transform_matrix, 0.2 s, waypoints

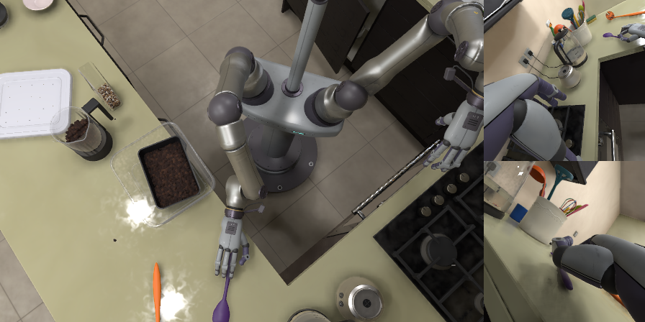R 694 -20 -7, 64 10 -76, 76 7 65, 4, tips 54 94 84, 28 115 137, 5 116 138, -18 116 134. L 235 413 333, 0 0 -100, -100 0 0, 106, tips 17 12 136, 28 -115 137, 6 -116 138, -18 -116 134. Camera 676 12 1228, -25 -8 -96, -31 95 0
right matrix: -0.118 0.758 0.642 0.694 0.992 0.071 0.100 -0.020 0.030 0.649 -0.761 -0.007; gripper: 0.004; thumb: 0.054 0.094 0.084; index: 0.028 0.115 0.137; middle: 0.005 0.116 0.138; ring: -0.018 0.116 0.134
left matrix: 0.000 -1.000 0.000 0.235 -1.000 0.000 0.000 0.413 0.000 0.000 -1.000 0.333; gripper: 0.106; thumb: 0.017 0.012 0.136; index: 0.028 -0.115 0.137; middle: 0.006 -0.116 0.138; ring: -0.018 -0.116 0.134

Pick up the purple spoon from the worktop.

right matrix: -0.117 0.757 0.643 0.694 0.993 0.070 0.099 -0.019 0.030 0.650 -0.760 -0.011; thumb: 0.054 0.095 0.084
